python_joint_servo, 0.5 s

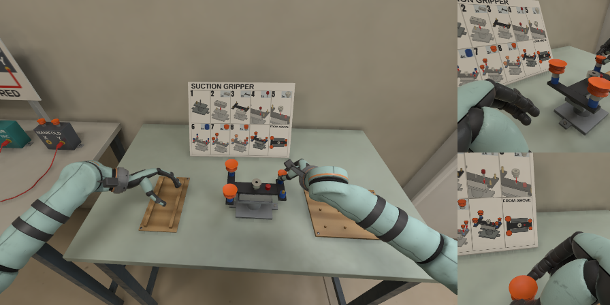R joints 36 43 -42 110 39 -79 130, 535 -137 141, 33 54 -77, 84 -54 -3, 12, tips 13 21 105, 13 55 105, 5 37 54. L joints 17 47 -14 103 110 -68 33, 439 187 151, -26 -72 -65, -94 34 0, 55, tips 12 -6 105, 18 -73 106, 3 -73 106. Torso joints 341. Base. Camera 98 5 627, 73 4 -68, 6 -100 0
right.servo_j([0.633, 0.750, -0.737, 1.917, 0.684, -1.376, 2.267])
right.gripper.move(0.012)
right.move_thumb(0.013, 0.021, 0.105)
right.move_index(0.013, 0.055, 0.105)
right.move_middle(0.005, 0.037, 0.054)
left.servo_j([0.304, 0.827, -0.250, 1.791, 1.926, -1.182, 0.572])
left.gripper.move(0.055)
left.move_thumb(0.012, -0.006, 0.105)
left.move_index(0.018, -0.073, 0.106)
left.move_middle(0.003, -0.073, 0.106)
torso.move(0.341)
base.move(0.000, 0.000, 0.000)

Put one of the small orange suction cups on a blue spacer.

right.servo_j([0.634, 0.749, -0.737, 1.917, 0.686, -1.379, 2.268])
right.gripper.move(0.021)
right.move_thumb(0.012, 0.015, 0.105)
right.move_index(0.013, 0.062, 0.105)
right.move_middle(0.005, 0.037, 0.057)
left.move_thumb(0.012, -0.005, 0.105)
